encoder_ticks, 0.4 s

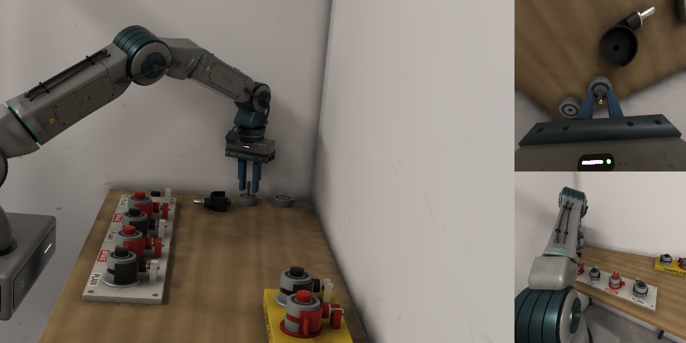R joints -27 52 22 63 -17 62 -18, 583 424 44, 4 9 -100, -91 42 0, 23. Torso joints 464. Camera 534 -1403 543, 4 97 -24, 100 -2 8
1737,2645,2297,2767,1854,2755,1847,23,464

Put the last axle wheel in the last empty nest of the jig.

1739,2634,2298,2769,1857,2763,1847,0,464
